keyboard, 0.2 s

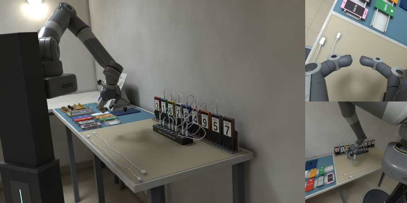R -278 389 1826, -24 82 51, 71 -21 67, 15, tips 0 -20 158, 30 124 157, 0 18 160, -30 124 157. Base. Camera 537, -1 19 98, 100 7 0

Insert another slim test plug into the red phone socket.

> a28 f30 w3 i3 e9 j4 x1
